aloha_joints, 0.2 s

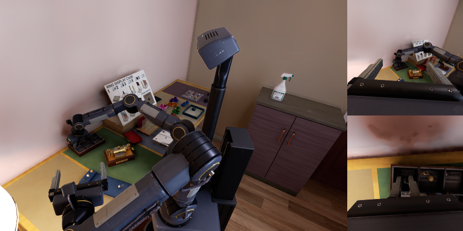R joints 19 74 38 51 -76 59 51, 710 -262 875, 29 -13 -95, -42 -91 0, 17. L joints 26 -2 -15 107 64 98 61, 369 267 1294, 41 -91 -7, -91 -41 0, 110. Torso joints 586. Base. Camera 112 656 1779, 1 -84 -54, -99 -7 10
[0.460, -0.035, -0.261, 1.874, 1.115, 1.703, 1.063, 1.00, 0.337, 1.292, 0.665, 0.887, -1.334, 1.027, 0.895, 0.15, 0.586, 0.000, 0.000, 0.000]

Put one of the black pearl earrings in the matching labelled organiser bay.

[0.460, -0.034, -0.261, 1.874, 1.115, 1.703, 1.063, 1.00, 0.335, 1.293, 0.665, 0.884, -1.332, 1.029, 0.893, 0.24, 0.586, 0.000, 0.000, 0.000]
